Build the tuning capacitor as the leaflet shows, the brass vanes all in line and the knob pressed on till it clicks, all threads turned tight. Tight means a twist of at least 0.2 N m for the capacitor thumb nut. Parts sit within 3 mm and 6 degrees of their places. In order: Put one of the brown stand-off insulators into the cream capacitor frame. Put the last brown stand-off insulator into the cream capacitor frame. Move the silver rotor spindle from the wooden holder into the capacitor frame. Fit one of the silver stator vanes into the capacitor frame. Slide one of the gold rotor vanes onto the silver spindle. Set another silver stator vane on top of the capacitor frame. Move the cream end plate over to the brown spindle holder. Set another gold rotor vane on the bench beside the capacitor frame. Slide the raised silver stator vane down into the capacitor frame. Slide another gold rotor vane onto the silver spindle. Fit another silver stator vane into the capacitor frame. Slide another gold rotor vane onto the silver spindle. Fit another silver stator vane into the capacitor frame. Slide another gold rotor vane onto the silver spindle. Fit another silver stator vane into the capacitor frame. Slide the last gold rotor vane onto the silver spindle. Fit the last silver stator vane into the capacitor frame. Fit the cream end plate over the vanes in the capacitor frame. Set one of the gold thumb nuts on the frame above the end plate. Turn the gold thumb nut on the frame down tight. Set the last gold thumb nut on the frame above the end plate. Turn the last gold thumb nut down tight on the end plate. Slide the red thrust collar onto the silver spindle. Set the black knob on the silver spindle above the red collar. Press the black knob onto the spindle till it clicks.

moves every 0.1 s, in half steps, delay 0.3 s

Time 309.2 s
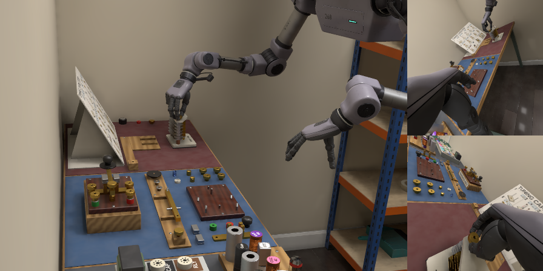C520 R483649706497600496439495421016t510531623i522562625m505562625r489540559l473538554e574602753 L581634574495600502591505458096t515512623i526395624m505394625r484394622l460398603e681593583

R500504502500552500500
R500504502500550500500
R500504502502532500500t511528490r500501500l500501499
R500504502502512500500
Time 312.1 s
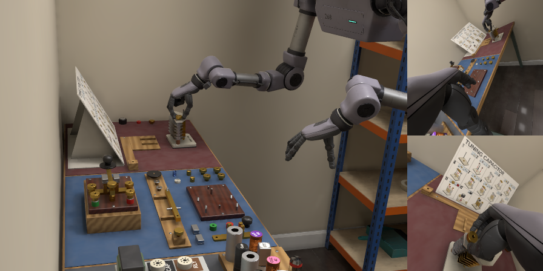C520 R483649707494600501400494505019t513529624i522566626m505561624r488543556l472540551e588610729 L581634574495600502591505458096t515512623i526395624m505394625r484394622l460398603e681593583

Rt501497501m500507501r500499505l501498506
R500498502m500502501r500499506l500499505
R498480504t500501500
R495462508500498498500r500499504l500500502
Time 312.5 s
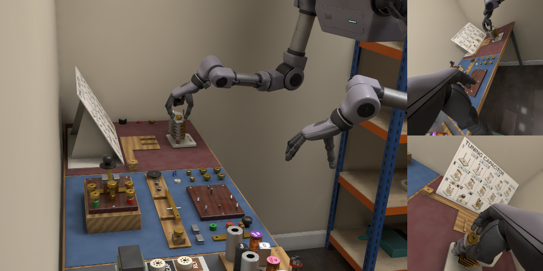C520 R483648706494600501400494505033t515522624i523572625m505570624r488542559l473539554e588610728 L581634574495600502591505458096t515512623i526395624m505394625r484394622l460398603e681593583

R478458530504494500500
R464468553506488500500
R455488566506486500500
R453510566508486499500
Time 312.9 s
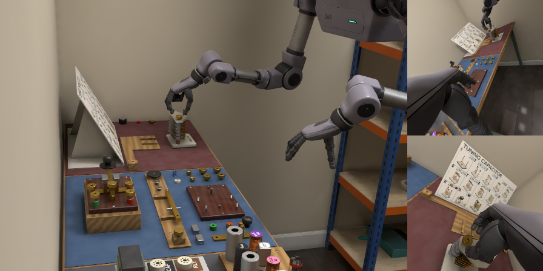C520 R482643708495600501400495504034t515522624i523572625m505572625r489541565l473538559e586610730 L581634574495600502591505458096t515512623i526395624m505394625r484394622l460398603e681593583

R462516553506488501500
R475510538504492502500
R488506521
R497502506i500499500
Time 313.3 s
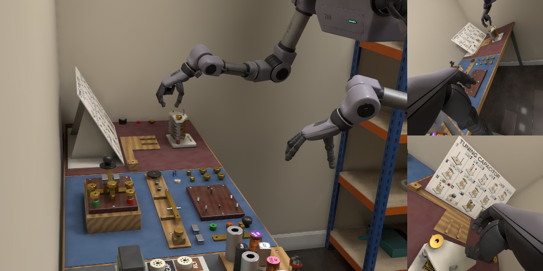C520 R472642722495600506400495493034t515522624i523572625m505572625r489540566l473538559e577606743 L581634574495600502591505458096t515512623i526395624m505394625r484394622l460398603e681593583

hold
hold
hold
B498491500
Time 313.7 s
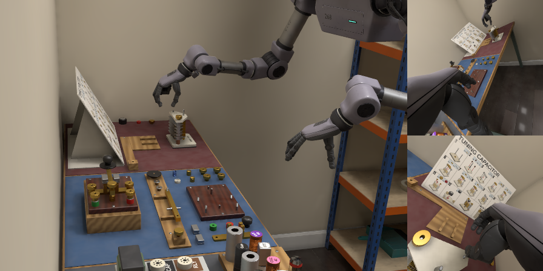C520 R470643726494600507401495490034t515522624i523572625m505572625r489540566l473538559e575604748 L581634574495600502591505458096t515512623i526395624m505394625r484394622l460398603e681593583

B493477501
B489463502
B486454502
B485450502
B487456502
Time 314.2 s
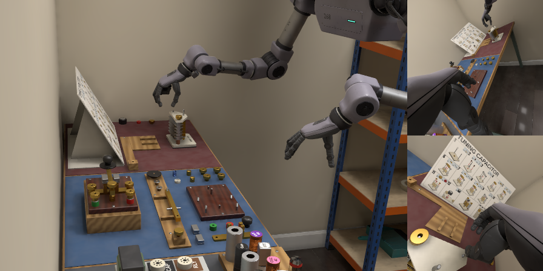C520 R470643727494600506401495490034t515522624i523571625m505572625r489540566l473538559e574604752 L580633575495600502591505458096t515512623i526395624m505394625r484394622l460398603e681593587

B490466502
B494482501
hold
hold
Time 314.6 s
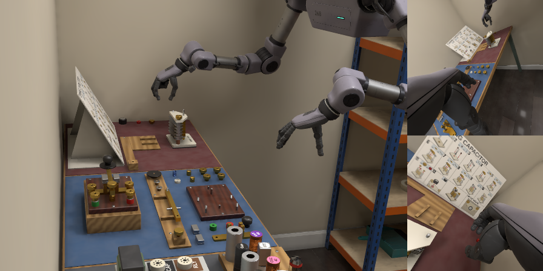C520 R466643751494600507401495490034t515522624i523571625m505572625r489540566l473538559e571604772 L578634600495600502591505459096t515512623i526395624m505394625r484394622l460398603e678593609

hold
hold
hold
hold
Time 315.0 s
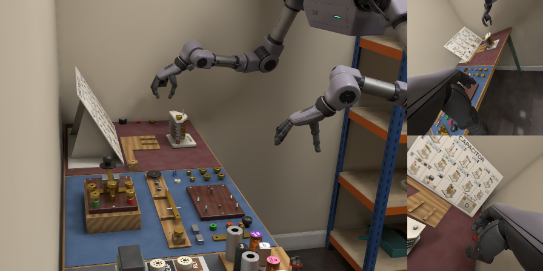C520 R465643754494600507401495490034t515522624i523571625m505572625r489540566l473538559e570604777 L577634604495600502591505459096t515512623i526395624m505394625r484394622l460398603e678593614

hold
hold
R489520515502496500500
R479540532504494500500
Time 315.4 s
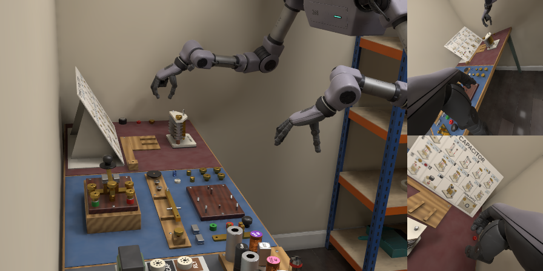C520 R465643754494600507401495490034t515522624i523571625m505572625r489540566l473538559e570604777 L577634604495600502591505459096t515512623i526395624m505394625r484394622l460398603e678593613

R469552543504492502500
R466560549504490502500
R466564549504490502500
R464564549504490502500
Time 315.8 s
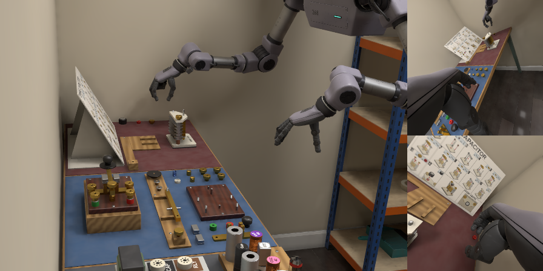C520 R464646756494600508401495488034t515522624i523571625m505572625r489540566l473538559e568603778 L577634604495600502591505459096t515512623i526395624m505394625r484394622l460398603e678593613

R469554543504490502500
R475542534504492502500
R488524519
R497508506
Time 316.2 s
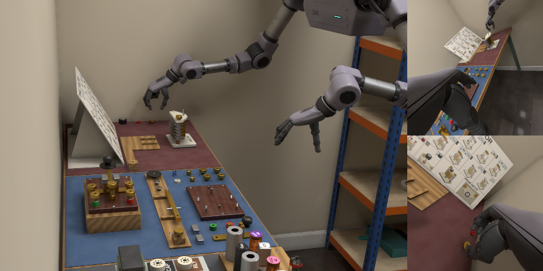C520 R455661768493599511402495479034t515522624i523571625m505572625r489540566l473538559e562601779 L577634604495600502591505459096t515512623i526395624m505394625r484394622l460398603e678593613

hold
hold
hold
R500520498
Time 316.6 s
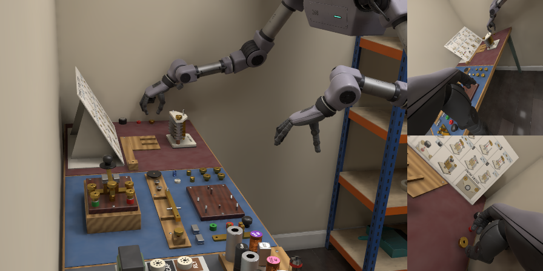C520 R452667773492599512403495476034t515522624i523571625m505572625r489540566l473538559e557599777 L577634604495600502591505459096t515512623i526395624m505394625r484394622l460398603e678593613

R500542498
R498546496
R498540498
R500522500
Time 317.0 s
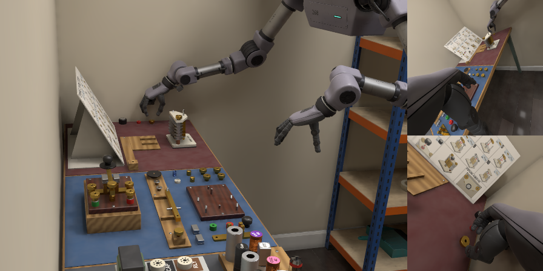C520 R452670773492599512403495476034t515522624i523571625m505572625r489540566l473538559e557599776 L577634604495600502591505459096t515512623i526395624m505394625r484394622l460398603e678593613

hold
hold
hold
Rt500501500i500499500m500498500
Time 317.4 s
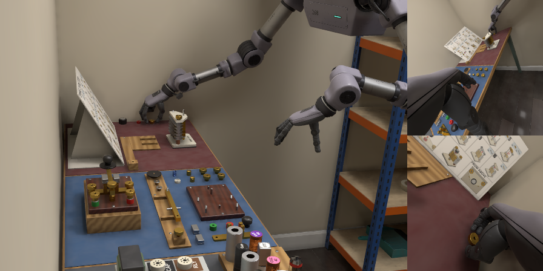C520 R452677773492599512403495476034t515522624i523571625m505572625r489540566l473538559e553598771 L577634604495600502591505459096t515512623i526395624m505394625r484394622l460398603e678593613

Rt500504500i500495500m500495500
Rt500508500
Rt500504500i500495500m500495500
Rt500503500i500495500m500495500
Rt500503500m500495500
hold
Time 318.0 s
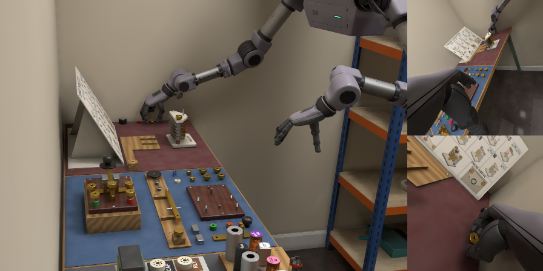C520 R452677773492599512403495476027t515526624i522567625m505568625r489540566l473538559e553598771 L577634604495600502591505459096t515512623i526395624m505394625r484394622l460398603e678593613

Rt500504499i500498499m500498499
Rt501515496i499493498m500493497r500500498l500500498
Rt502524491i499488496m500489495r500500497
Rt503526490i499488496m500488494l500500497
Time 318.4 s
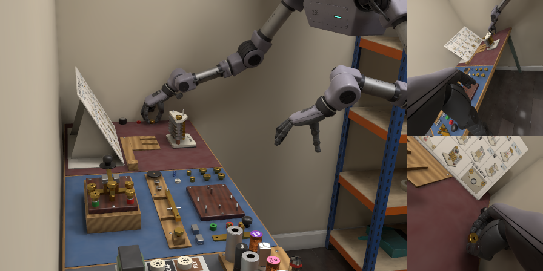C520 R452676773491599512403495476020t515528624i522563625m505564626r489540566l473538559e553598772 L577634604495600502591505459096t515512623i526395624m505394625r484394622l460398603e678593613

Rt503526490i499486495m500486494r500500497
Rt502524491r500500497l500500498
Rt501516495i499490497m500490496l500500498
Rt501515496i499492498m500491497r500500497l500500498
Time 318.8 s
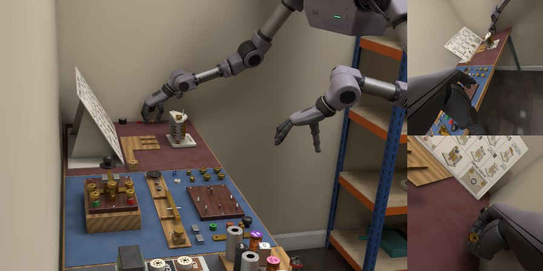C520 R452677773492599512403495476017t515531624i522562625m505563625r489540563l473538557e553598772 L577634604495600502591505459096t515512623i526395624m505394625r484394622l460398603e678593613

R500496500t502513496i499494498m500492497l500501498
R500478496t502512496r500501497l500501498
R503458490500498500500t502512497i500495499m500494498l500501498
R507438483500486500500t501511497r500501498l500501498
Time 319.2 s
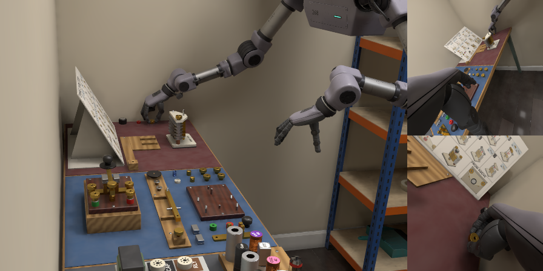C520 R452677773492599512403495476017t515530624i522562625m505563625r489541560l473538555e553598771 L577634604495600502591505459096t515512623i526395624m505394625r484394622l460398603e678593613

R514426477500472500500t501514496i499493498m500493497r500501499
R521436468500456500500t501516495i499492497m500491496r500501499l500501499
R527458458500444498500t501517495r500501499
R528470454500440498500t502518494i499491497m500490496
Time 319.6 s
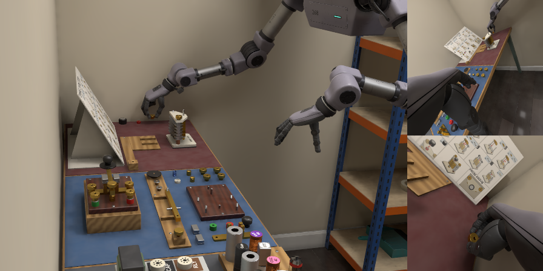C520 R453668771491599512404495472018t515530624i522562625m505563625r488542557l473539552e558599776 L577634604495600502591505459096t515512623i526395624m505394625r484394622l460398603e678593613

R528472454498438500500t502519494
R530472455498436500500t502520493
R528470455500436498500
R526470454500438498500
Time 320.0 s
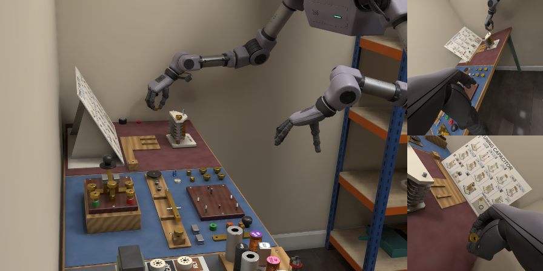C520 R458657762487599509421495438017t515530624i522561625m505563625r488543556l472540551e561598785 L577634604495600502591505459096t515512623i526395624m505394625r484394622l460398603e678593613

R526472454498438498500
R528472455498438498500
R526472454498436498500
R524474454498438498500
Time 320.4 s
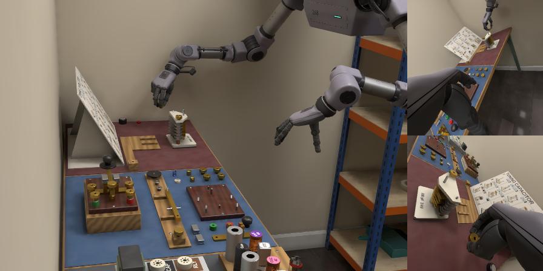C520 R464651752485599502458496409017t515530624i522562625m505563625r488543556l472540551e558595788 L577634604495600502591505459096t515512623i526395624m505394625r484394622l460398603e678593613

R526472452498438498500t502518494
R526476454500438500500
R526482456500440500500
R519496464500452498500
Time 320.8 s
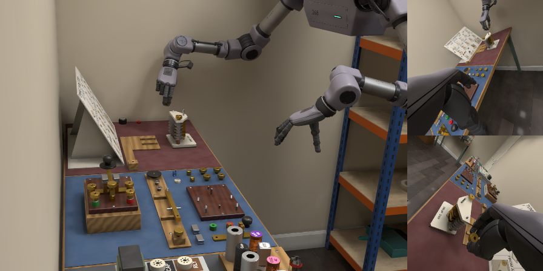C520 R470646743486599496498495400017t515530624i522562625m505563625r488543556l472540551e552593783 L577634604495600502591505459096t515512623i526395624m505394625r484394622l460398603e678593613

R512508473500466498500
R507508483500480498500t501515496i499493498m500491497
R505504492500490498500t501513496m500492497
R502502498t501512497i500494498
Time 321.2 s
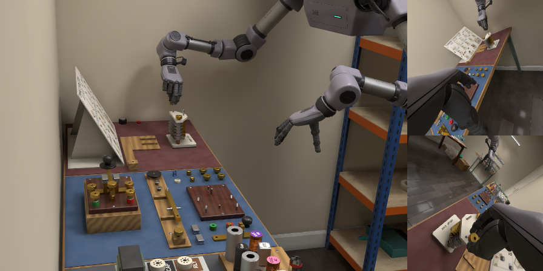C520 R476642733489599489545495411017t515530624i522562625m505563625r488543556l472540551e545593773 L577634604495600502591505459096t515512623i526395624m505394625r484394622l460398603e678593614

hold
Ri500495499
Rm500493498
Rm500494498
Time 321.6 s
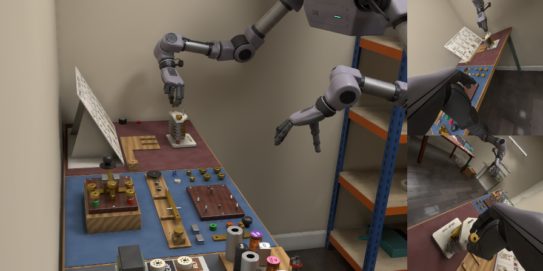C520 R477643730491599488553495415017t515530624i522562625m505563625r488543556l472540551e544593768 L577634604495600502591505459096t515512623i526395624m505394625r484394622l460398603e678593613

hold
Rt501510497
Rt501509498i500496499
Rm500494498
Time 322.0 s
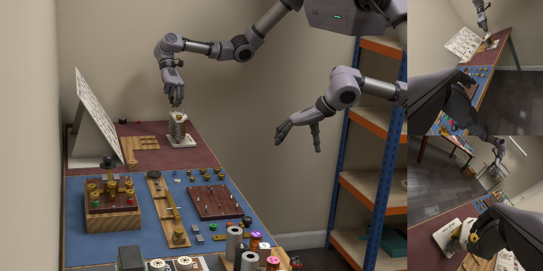C520 R477643730491599488553495415018t515530624i522562625m505563626r488543556l472540551e544593768 L577634604495600502591505459096t515512623i526395624m505394625r484394622l460398603e678593613

Rt501509498
R500502500t501509498m500495498
R500510498500500502500t501508498i500497499
R502518496r500500501
R502520498
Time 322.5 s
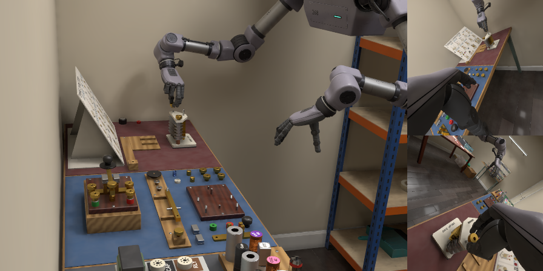C520 R477643730491599488553495415018t515529624i522562626m505563626r488543556l472540551e544593768 L577634604495600502591505459096t515512623i526395624m505394625r484394622l460398603e678593613

R500516500l500500501
hold
R500502500
Rt500511497i500495499m500494498
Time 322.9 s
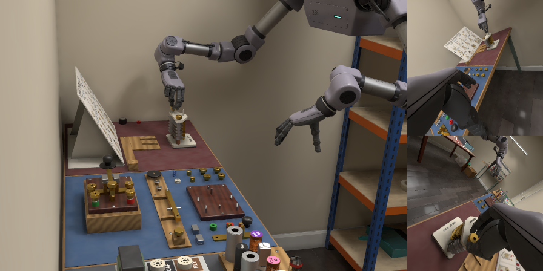C520 R477646730491599488553495415018t515529624i522562625m505563626r488543556l472540551e544593767 L577634604495600502591505459096t515512623i526395624m505394625r484394622l460398603e678593613

Rt500513496i500494498m500493497r500500499l500500499
R500502500500502500500t501515496i500493498m500492497
R500502500500516500500t501514496
R500502498500532500500t501515496
R502502498500546500500
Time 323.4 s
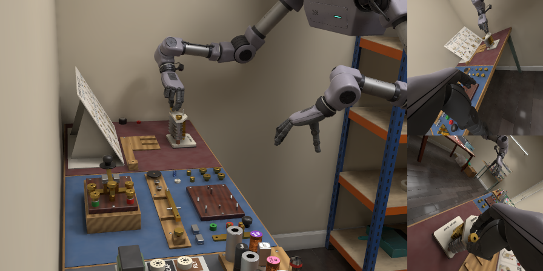C520 R477647730491599488553495415018t515530624i522562625m505563626r488543556l472540551e544593767 L577634604495600502591505459096t515512623i526395624m505394625r484394622l460398603e678593613

R502502498500558500500
R500502496500564500500
R500502496498566502500
R500502496498566502500t501514496i500494498
